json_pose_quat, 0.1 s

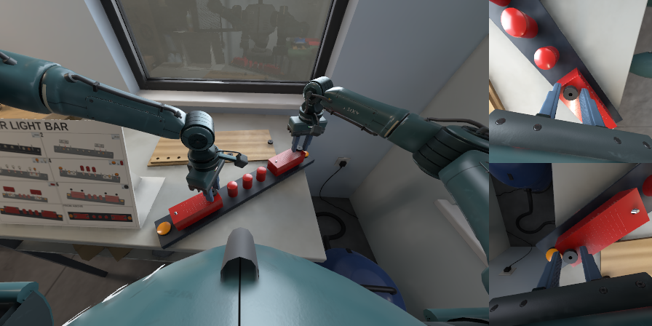R 566 -214 80, 0 0 -100, -14 99 0, 32. L 379 84 79, 0 0 -100, -95 31 0, 32. Base. Head -1 46. Camera 110 -1 473, 70 -1 -72, -2 -100 0
{"right": {"position": [0.566, -0.214, 0.080], "rotation": [0.000, 0.071, -0.997, -0.001], "gripper": 0.032}, "left": {"position": [0.379, 0.084, 0.079], "rotation": [0.001, -0.588, 0.809, 0.001], "gripper": 0.032}, "base": [0.000, 0.000, 0.000], "head": [-0.020, 0.800]}

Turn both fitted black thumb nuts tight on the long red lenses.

{"right": {"rotation": [0.000, 0.192, -0.981, -0.001], "gripper": 0.019}, "left": {"rotation": [0.002, -0.682, 0.731, 0.000], "gripper": 0.019}}
